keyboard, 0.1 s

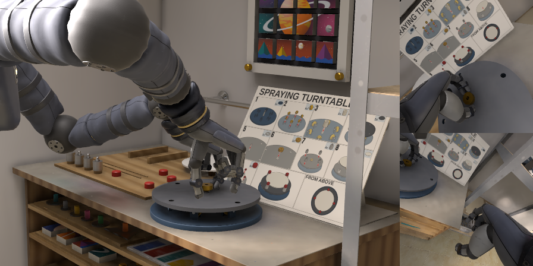R 34 309 1113, 0 100 0, 87 0 49, 36, tips 15 12 124, 15 81 125, 6 44 74, -10 40 66, -21 39 59. L 19 392 1445, 0 100 -2, -81 -1 -59, 33, tips 15 -23 124, 23 -71 125, 6 -71 125, -10 -40 66, -22 -39 60. Base. Camera 461, 0 18 98, 100 -1 0

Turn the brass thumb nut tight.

L> r1 q9 x8
